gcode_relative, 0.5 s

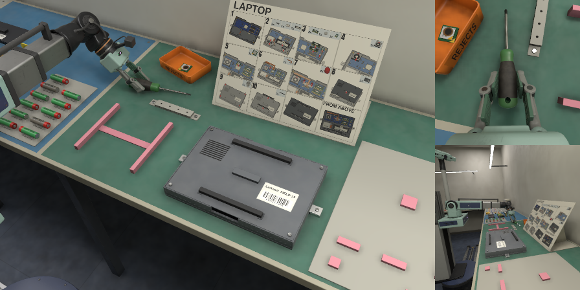R 697 -133 18, 12 -61 -78, -98 -22 2, 31. Base. Camera -58 -847 820, 58 35 -74, 46 -88 -6

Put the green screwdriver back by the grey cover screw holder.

G91 G1 X-0.6 Y-0.3 Z-0.5 A-0.2 B0.0 C0.0 S41.5
